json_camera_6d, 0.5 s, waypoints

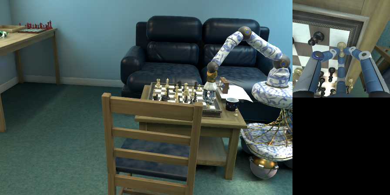R 446 27 1995, -3 93 36, -45 32 -84, 11, tips 0 -13 147, 13 7 147, -11 6 147. Base. Camera 839, 3 -93 -36
{"arm": {"position": [0.446, 0.027, 1.995], "rotation": [0.893, 0.185, -0.411, -0.450, 0.315, -0.836], "gripper": 0.011, "thumb": [0.000, -0.013, 0.147], "index": [0.013, 0.007, 0.147], "middle": [-0.011, 0.006, 0.147]}, "base": [0.000, 0.000, 0.000]}

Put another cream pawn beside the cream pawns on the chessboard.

{"arm": {"position": [0.446, 0.012, 1.994], "rotation": [0.889, 0.190, -0.417, -0.458, 0.310, -0.833], "gripper": 0.000, "thumb": [0.000, -0.005, 0.142], "index": [0.004, 0.001, 0.141], "middle": [0.000, 0.000, 0.141]}, "base": [0.000, 0.000, 0.000]}
